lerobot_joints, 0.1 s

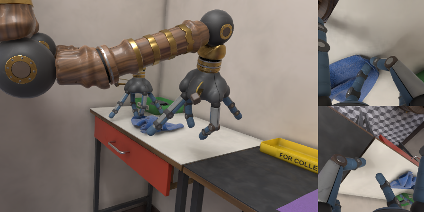R joints 27 6 -13 107 18 -105 -87, 598 -297 904, 17 24 -96, 17 95 27, 42, tips 0 -30 178, 146 0 158, 0 31 179, -146 0 157. L joints -7 21 6 76 1 -96 -89, 695 189 819, 1 -5 -100, 2 100 -5, 1, tips 0 10 179, 134 0 167, 0 -11 178, -138 0 165. Torso joints 521. Base. Camera 95 -779 1096, 59 79 -19, 81 -58 8
{"right_j1.pos": 27.0, "right_j2.pos": 5.7, "right_j3.pos": -13.1, "right_j4.pos": 106.7, "right_j5.pos": 18.0, "right_j6.pos": -104.9, "right_j7.pos": -87.1, "right_grip.pos": 21, "right_thumb_x.pos": 0.0, "right_thumb_y.pos": -30.3, "right_thumb_z.pos": 178.4, "right_index_x.pos": 145.9, "right_index_y.pos": 0.0, "right_index_z.pos": 157.7, "right_middle_x.pos": -0.1, "right_middle_y.pos": 31.2, "right_middle_z.pos": 179.2, "right_ring_x.pos": -146.1, "right_ring_y.pos": 0.0, "right_ring_z.pos": 157.5, "left_j1.pos": -7.5, "left_j2.pos": 20.7, "left_j3.pos": 5.8, "left_j4.pos": 76.2, "left_j5.pos": 1.1, "left_j6.pos": -96.2, "left_j7.pos": -89.2, "left_grip.pos": 0, "left_thumb_x.pos": 0.0, "left_thumb_y.pos": 10.0, "left_thumb_z.pos": 178.8, "left_index_x.pos": 134.3, "left_index_y.pos": 0.0, "left_index_z.pos": 167.3, "left_middle_x.pos": 0.1, "left_middle_y.pos": -10.5, "left_middle_z.pos": 178.3, "left_ring_x.pos": -137.5, "left_ring_y.pos": -0.2, "left_ring_z.pos": 164.7, "t1.pos": 521.3, "forward.pos": 0.0, "left.pos": 0.0, "turn_left.pos": 0.0}

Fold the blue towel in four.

{"right_j1.pos": 27.0, "right_j2.pos": 5.7, "right_j3.pos": -13.1, "right_j4.pos": 106.7, "right_j5.pos": 18.0, "right_j6.pos": -105.0, "right_j7.pos": -87.1, "right_grip.pos": 22, "right_thumb_x.pos": 0.0, "right_thumb_y.pos": -30.3, "right_thumb_z.pos": 178.4, "right_index_x.pos": 145.9, "right_index_y.pos": 0.0, "right_index_z.pos": 157.8, "right_middle_x.pos": -0.1, "right_middle_y.pos": 31.7, "right_middle_z.pos": 178.5, "right_ring_x.pos": -146.4, "right_ring_y.pos": 0.0, "right_ring_z.pos": 157.5, "left_j1.pos": -7.5, "left_j2.pos": 20.6, "left_j3.pos": 5.8, "left_j4.pos": 76.8, "left_j5.pos": 1.0, "left_j6.pos": -96.9, "left_j7.pos": -88.9, "left_grip.pos": 0, "left_thumb_x.pos": 0.0, "left_thumb_y.pos": -13.4, "left_thumb_z.pos": 162.7, "left_index_x.pos": 130.4, "left_index_y.pos": 0.0, "left_index_z.pos": 169.7, "left_middle_x.pos": 0.1, "left_middle_y.pos": 22.5, "left_middle_z.pos": 154.2, "left_ring_x.pos": -129.3, "left_ring_y.pos": -0.2, "left_ring_z.pos": 170.8, "t1.pos": 521.1, "forward.pos": 0.0, "left.pos": 0.0, "turn_left.pos": 0.0}
